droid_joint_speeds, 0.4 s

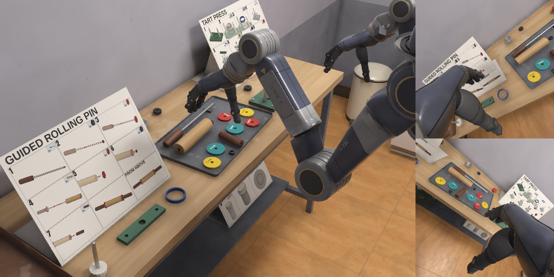R joints 8 5 15 141 13 -111 -15, 341 -256 300, 0 0 -100, 100 0 0, 96, tips 15 -12 123, 21 106 124, 4 106 125, -13 107 122, -28 104 102. L joints -6 33 -7 101 -4 -97 11, 538 126 299, 0 0 -100, -100 0 0, 96, tips 15 12 123, 21 -106 124, 4 -106 125, -13 -107 122, -28 -104 102. Torso joints 748. Base. Camera 3 970 904, 46 -69 -57, -83 -55 0

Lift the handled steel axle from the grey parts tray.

[0.00, 0.01, -0.01, -0.02, -0.01, 0.00, 0.00, 0.00, 0.000, 0.000, 0.000, 0.000, 0.000, 0.000, 0.000, 0.000, 0.000, 0.000, 0.000, 0.000, 0.000, 0.000, 0.000, 0.00, 0.01, 0.00, -0.02, 0.00, 0.01, 0.00, 0.00, 0.000, 0.000, 0.000, 0.000, 0.000, 0.000, 0.000, 0.000, 0.000, 0.000, 0.000, 0.000, 0.000, 0.000, 0.000, 0.000, 0.136, -0.012, -0.079]
